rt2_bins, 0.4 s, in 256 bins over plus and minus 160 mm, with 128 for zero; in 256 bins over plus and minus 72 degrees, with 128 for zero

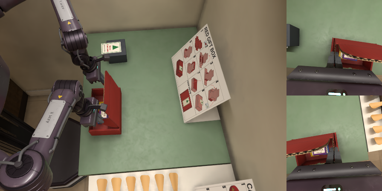R 456 -75 176, 29 -3 -96, -12 -99 -1, 2. L 469 127 177, 29 -1 -96, 1 -100 1, 2. Base. Camera 615 -415 1055, 4 45 -89, 100 -9 0

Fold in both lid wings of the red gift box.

0 103 129 104 126 93 128 255 103 129 104 125 92 128 254 128 128 128
